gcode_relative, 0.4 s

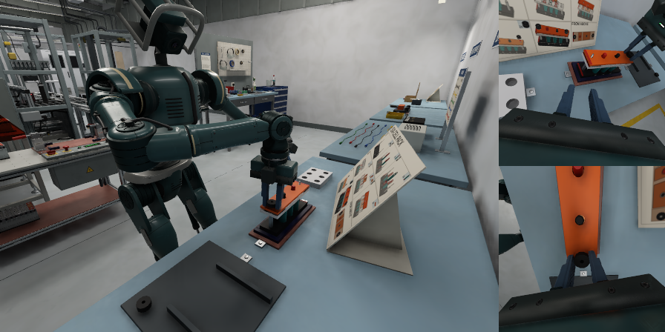R 525 -145 103, 0 0 -100, 100 2 0, 26. L 460 126 123, 55 -59 -60, -61 -77 19, 28. Base. Camera 714 -645 428, -42 82 -38, 89 46 1

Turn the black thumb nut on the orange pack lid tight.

T1 G91 G1 X0.3 Y0.2 Z-0.2 A-0.1 B0.0 C-48.0 S13.9
